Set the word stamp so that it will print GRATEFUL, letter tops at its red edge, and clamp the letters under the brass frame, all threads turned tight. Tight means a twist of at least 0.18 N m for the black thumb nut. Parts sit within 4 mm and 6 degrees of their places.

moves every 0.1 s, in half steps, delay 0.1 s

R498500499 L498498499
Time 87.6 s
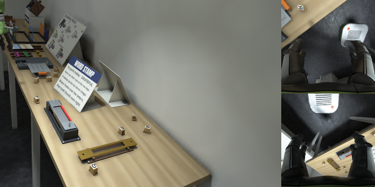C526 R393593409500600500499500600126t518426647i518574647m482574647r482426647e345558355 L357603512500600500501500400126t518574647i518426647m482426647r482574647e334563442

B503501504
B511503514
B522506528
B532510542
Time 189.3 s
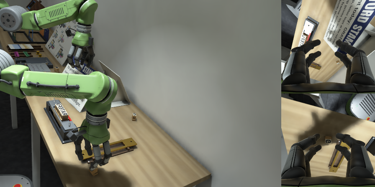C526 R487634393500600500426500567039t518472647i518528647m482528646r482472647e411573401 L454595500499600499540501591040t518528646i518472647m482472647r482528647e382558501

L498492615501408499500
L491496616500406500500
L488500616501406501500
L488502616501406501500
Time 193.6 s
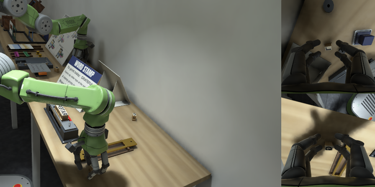C526 R487643392499600500426500568034t518475646i518525646m482525647r482475646e411575401 L429635612500600500465500406040t518528646i518472647m482472647r482528647e389570546

hold
Rt500505500i500495500m500494500r500505500
Rt500506500i500494500m500494500r500506500
Rt500506500i500494500m500494500r500506500
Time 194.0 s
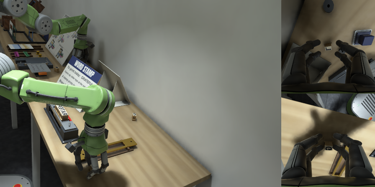C526 R487643392500600500426500568025t518479647i518521647m482520647r482479647e411575401 L429635612500600500465500406040t518528646i518472647m482472647r482528647e389570546

Rt500505500i500495500m500494500r500506500
Rt500506500i500494500m500499500r500501500
Rt500506500i500494500m500500499r500500499
Rt500506500i500494500
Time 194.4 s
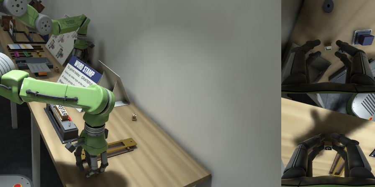C526 R487643392500600500426500568011t518487647i518514647m482518648r482481648e411575401 L429635612500600500465500406040t518528646i518472647m482472647r482528647e389570546

Rt500506500i500494500
R499500499t500506500i500494500
Rt500503499i500496499r500502499
Rt500503498i500495497m500493498r500507498
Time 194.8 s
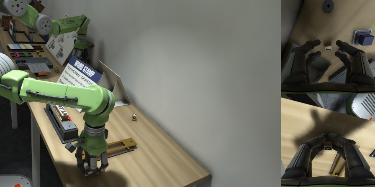C526 R487643392499600500426500568000t518494647i518508647m482519647r482480647e411575401 L429635612500600500465500406040t518528646i518472647m482472647r482528647e389570546

Rt500506496i500490494m500488496r500512496
Rt500505497i500492495m500489496r500511496
Rt500501499i500497498m500495498r500505498
Ri500497499
Ri500498499
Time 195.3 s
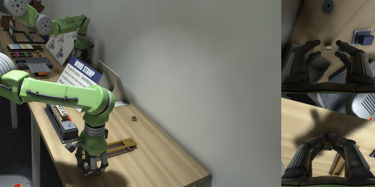C526 R487643392500600500426500568000t518493646i518507646m482518646r482482646e411575401 L429635612500600500465500406040t518528646i518472647m482472647r482528647e389570546

Ri500497499
Rr500505499
hold
hold
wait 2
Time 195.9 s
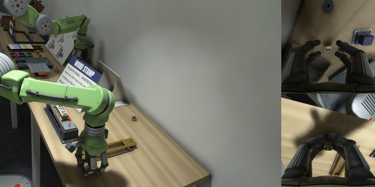C526 R487643392500600500426500568000t518493646i518507646m482518646r482481647e411575401 L429635612500600500465500406040t518528646i518472647m482472647r482528647e389570546

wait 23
R499474499 L500512497500496500500i500501500r500499500
R496448501501498499500 L500528494500494500500t500496500i500506499m500506499r500494499
R486428520500484497500 L500536494t500498500i500503500m500502500r500498500
R470428543500466500500 L497532497500498500500t500498499i500504499m500504499r500496499
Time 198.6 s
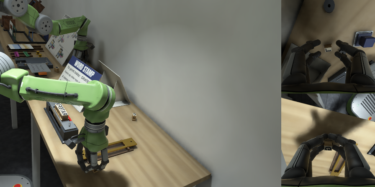C526 R487638393500600500426500567000t518493646i518507646m482518646r482481647e410574401 L429637612500600500467500406038t518527646i518473647m482473646r482527646e389570546

R456442566499448501500 L497522500t500494499i500509498m500509498r500491498
R448464580500436503500 L497512500t500498500i500502500m500502500r500498500
R442476589500428503500 L497506497t500497501i500503501m500503501r500497501
R442478589501428501500 L500500497t500497501i500502501m500502501r500498501
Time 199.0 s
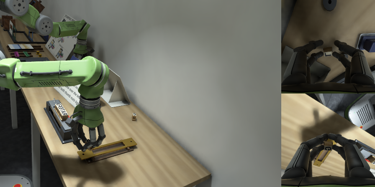C526 R479626405501600500409501540000t518493646i518507646m482518646r482481647e402572404 L429643612500600499468499405025t518522646i518481645m482480645r482520645e390571547

R442478589501428501500 Li500504501m500503501
R443478587501428501500 Lt500495500i500505500m500504500r500496500
R442478589501428501500 Lt500495500i500505500m500499500r500501500
R442482589501430501500 Lt500495500i500505500m500499500r500501500
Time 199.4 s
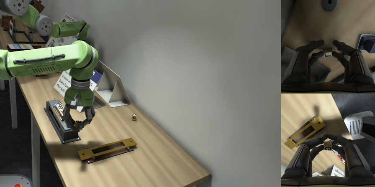C526 R468622423501600499400501491000t518493646i518507646m482518646r482481647e393570407 L429643612500600500467500405020t518519647i518483647m482481647r482519647e390571546

R446498581501434501500 Lt500495500i500505500
R454518570501444501500 Lt500495500i500505500
R470538543501464501500 Lt500495500i500505500
R485548519501484501500 Lt500495500i500505500
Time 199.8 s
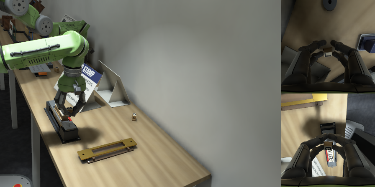C526 R458621440500600499415500448000t518493646i518507646m482518646r482481647e388569408 L429643612500600500467500405008t518512647i518489647m482480647r482520647e390571546

R494538503 Lt500495500i500505500
R499520499 Lt500495500i500505500
R500506497 Lt500497499i500505498m500506499r500494499
Lt500498500i500503499m500502500r500498500
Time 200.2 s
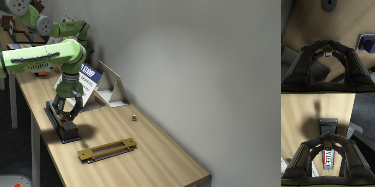C526 R456629442500600500418499442000t518493646i518507646m482518646r482481647e388572408 L429643612500600500467500405000t518507647i518493647m482480647r482520647e390571546

R499500499 Lt500498499
Lt500495498i500507497m500505498r500496498
Lm500505498r500495498
hold
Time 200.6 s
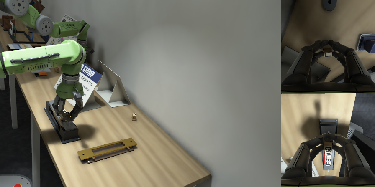C526 R456629442500600500418500442000t518493646i518507646m482518646r482481647e387572408 L429643612500600500467500405000t518506647i518493647m482481647r482519647e390571546

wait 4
Lt500496498
Li500506497
hold
hold
Lt500497499
Lt500497498
R496500499501498499500
R496504501501494499500 Lt500497498i500505498
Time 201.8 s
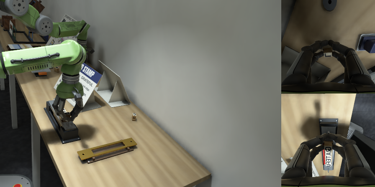C526 R456629442500600500418500442000t518493646i518507646m482518646r482481647e387572407 L429643612500600500467500405000t518506646i518494647m482482646r482518646e390571546

R494506503500492500500
R494506503500494500500
R496508501500496500500 Lt500497499
R497510500
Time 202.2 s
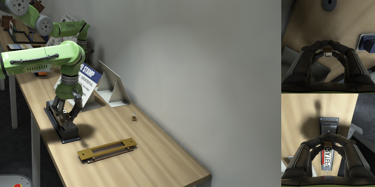C526 R455630443500600500421500439000t518493646i518507646m482518646r482481647e387572407 L429643612500600500467500405000t518506646i518494647m482482646r482518646e390571546

R499508499
R497508497
R497508497
Lt500497498i500504498
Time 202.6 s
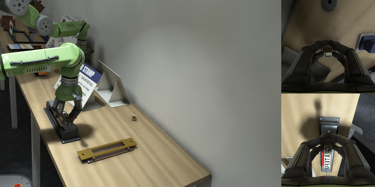C526 R455632444500600500421500438000t518493646i518507646m482518646r482481647e387573407 L429643612500600500467500405000t518507646i518494647m482482646r482518646e390571546

hold
Rm500495499
Lt500498499
hold
hold
hold
hold
hold
hold
hold
hold
hold
hold
hold
hold
hold
hold
hold
hold
hold
hold
Lt500498499
hold
hold
hold
hold
Li500503499
hold
hold
Li500503498
hold
hold
hold
hold
hold
hold
hold
Li500504499
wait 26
L497470497
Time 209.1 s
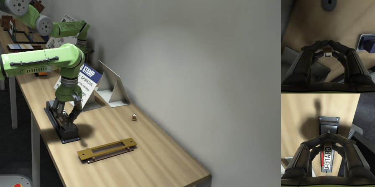C526 R455633444500600500421500438000t518493646i518507646m482518646r482481647e387573407 L429643612500600500467500405000t518507646i518494646m482482646r482518646e390571546

Rt500497500i500502500m500498499r500503499 L497438497
Rt500489501i500510501m500502500r500499500 L501408496500502500500
Rt500484501i500516501m500505500r500496500 L504396487500508500500
Ri500515501m500506500r500495500 L512402462500530500500
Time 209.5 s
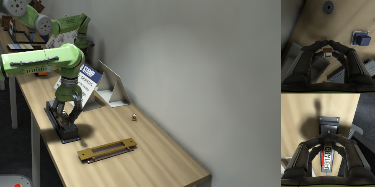C526 R455633444500600500421500438014t518484647i518514646m482520646r482480647e387573407 L430627611500600500465500406000t518507646i518494646m482482646r482518646e389569545

Rm500504500 L520420433500554500500
Ri500504500r500498500e501502501 L531440410499572501500e501488450
Rt500499500 L534452402499580501500
L537460396497584500500
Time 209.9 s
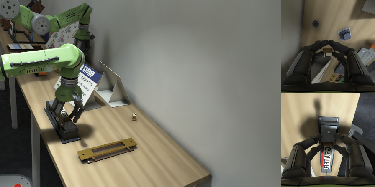C526 R455633443500600500421500438030t518477647i518523647m482523646r482476647e387573407 L434615598500600501433501425000t518507646i518494646m482482646r482518646e389569538

Re500492500 L535464395497586500500e501498470
L537462396499586501500
R499494499t500497500i500503500m500503500r500498500 L537462396499586501500
R500472497501502499500t500492500i500508500m500508500r500492500 L536462393499586501500
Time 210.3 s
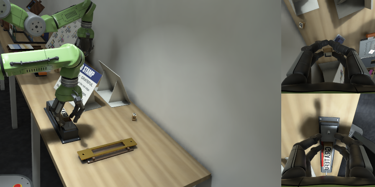C526 R455633444500600500421500438031t518476647i518523647m482523646r482476647e387572407 L441608577500600501403501475000t518507646i518494646m482482646r482518646e388568527

R508448494501510499500t500487500i500513500m500513500r500487500 L536460393497586500500
R538448481500542500500t500488500i500512500m500512500r500488500 L535460395497584500500
R569466466500574500500 L534460396499586501500
R591490460501596501500t500497500 L535462395500586500500
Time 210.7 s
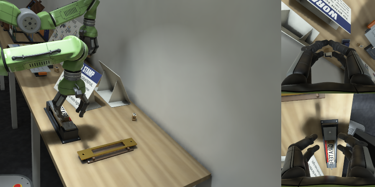C526 R460624441500600500411501454056t518463647i518535647m482536647r482465647e389570408 L449600557500600500406500534000t518507646i518494646m482482646r482518646e387563518

R598508456501604501500 L537462396497586500500
R600516455500606500500 L537462396497586500500
R597518455499606499500 L535462395497584500500
R595518456499606499500 L531464393500584500500
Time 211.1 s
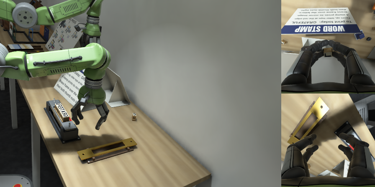C526 R480626432499600501403499525060t518462647i518538647m482538646r482462647e404571411 L456592536500600500442500581000t518507646i518494646m482482646r482518646e388556511

R591520458499602499500 L524468395499586499500e511476472
R574530466500582497500e565494499 L501490395499584499500e494498472
R551542477500556497500e530492498 L476516399497582500500e473520471
R524532490500528497500 L455534406499576501500
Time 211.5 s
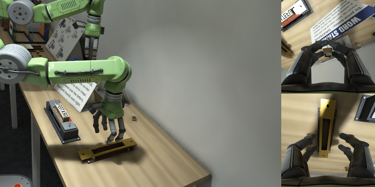C526 R497632425499600500438499578060t518462647i518538647m482538646r482462647e420571411 L460589514500600500498500600000t518507646i518494646m482482646r482518646e388552505

R503520497 L442546413499570501500
R499506501500502497500 L439548416499566499500
L441550417497566500500
L442552416499566501500
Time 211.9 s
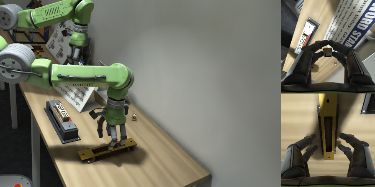C526 R499636424500600500444500583060t518462647i518538647m482538646r482462647e423570411 L449598496501600500546499589000t518507646i518494646m482482646r482518646e377558501

L444552417499566501500
L446556423500562500500
L452562431500554500500
L465570452497538500500
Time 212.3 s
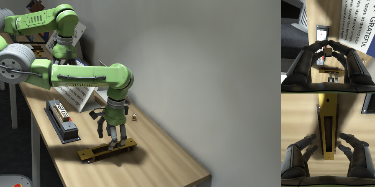C526 R499636424500600500444500583060t518462647i518538647m482538646r482462647e423570411 L438609480500600501580499559000t518507646i518494646m482482646r482518646e367564500

L478574473497522500500
L490572490
L497564497
L500544500
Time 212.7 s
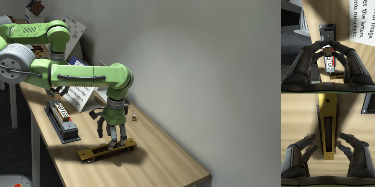C526 R499636424500600500444500583060t518462647i518538647m482538646r482462647e423570411 L434624475500600500588500547000t518507646i518494646m482482646r482518646e363571501

L499522501
L497508500
hold
hold
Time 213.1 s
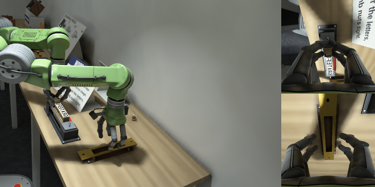C526 R499636424500600500444500583060t518462647i518538647m482538646r482462647e423570411 L434629475500600500588500548000t518507646i518494646m482482646r482518646e362573501

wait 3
R499498501 L499500501
L497500503
hold
hold
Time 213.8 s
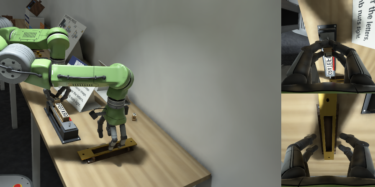C526 R499636424500600500444500583060t518462647i518538647m482538646r482462647e423570411 L434629475500600500588500548000t518507646i518494646m482482646r482518646e362573501

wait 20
R497500500t500501500i500499500m500499500r500501500
R499512501t500502500i500497500m500497500r500503500 L503502497500502500500
R499526501t500508498i500488498m500489498r500512498 L503504494500504500500
R499534501499500501500t500502500i500497500m500497500r500503500 L504508493500504500500
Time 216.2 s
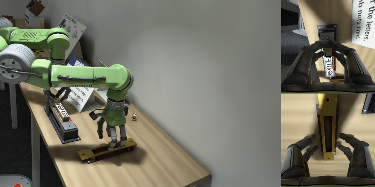C526 R499638424500600500444500583057t518463647i518536647m482536646r482464647e423570411 L435629475500600500588500547000t518507646i518494646m482482646r482518646e362574501

R499532501i500501500m500501500r500499500 L503510494500504500500
R499522501m500504501 L501510496
R497512500t500503500i500497500m500497500r500503500 L499508499
R497504500t500505500 L497508500
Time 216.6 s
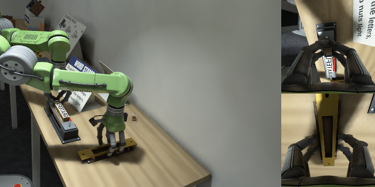C526 R499643424499600500444500583053t518465647i518534646m482534646r482466646e424571412 L436631474500600500589500545000t518507646i518494646m482481646r482518646e363574501

Rt500505500m500495500 L497508500
Rt500505500i500495500m500496500r500505500
Rt500505500i500495500m500496500r500505500
Rt500505500m500496500
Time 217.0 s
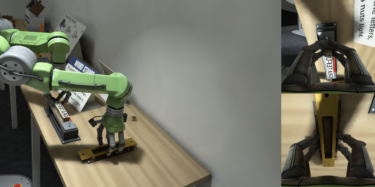C526 R499644424500600500444500583041t518472647i518529647m482529647r482472647e424572412 L435632474500600500589500545000t518507646i518494646m482482646r482518646e363575501

Rt500504499i500495499m500495499r500505499
Rt500510497i500485496m500485496r500515496
Rt500517494i500476492m500476492r500524492
Rt500518494i500474491m500475491r500525491
Rt500517494
Rm500476492
hold
hold
hold
Li500503499
hold
hold
hold
Li500503498
hold
hold
hold
hold
hold
hold
hold
hold
hold
hold
hold
hold
hold
Li500504499
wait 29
Lt500502499i500499499m500503499r500497499
Lt500511501i500489501m500499500r500501500
Lt500518501i500481501m500496501r500504501
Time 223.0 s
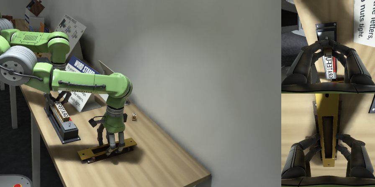C526 R499644424500600500444500583038t518473646i518528646m482527646r482473646e424572411 L435632474500600500589500545000t518508646i518494646m482481646r482518646e363575501

Li500481501m500495500r500505500
Li500488500m500496500
Li500496500r500502500
hold
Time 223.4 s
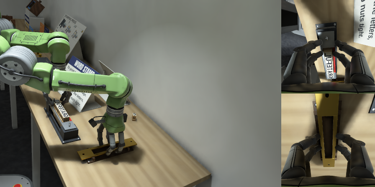C526 R499644424500600500444500583038t518473646i518528646m482527646r482473646e424572411 L435632474500600500589500545033t518525647i518476647m482477646r482523646e363575501

Lt500499500
Li500501500
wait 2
Lt500499500i500501500
R497478500
R497452500
R485430510501488499500
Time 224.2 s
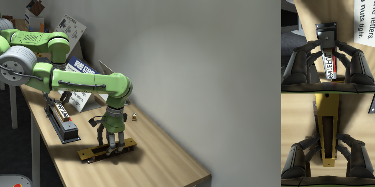C526 R499643424499600500444500583038t518473646i518528646m482527646r482473646e424571411 L435632474500600500589500545032t518524647i518476647m482476646r482523647e363575501

R464420520500472500500 L497500500
R441432535500454500500
R426454545499440501500 L497498500t500502500i500499500m500499500r500502500
R416474552499432501500 L499476501i500498500m500498500
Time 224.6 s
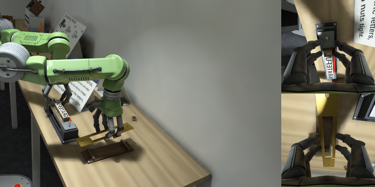C526 R493629428501600500431500572038t518473646i518528646m482527646r482473646e417570412 L435633474500600500589500545031t518523647i518476647m482476646r482523647e363575501

R416480552499432501500 L501448504t500502500r500502500
R415482554500430503500 L513424515500494500500
R415482551500430503500 L526412534500486500500r500501500
R415480551501430501500 L540412550501478501500
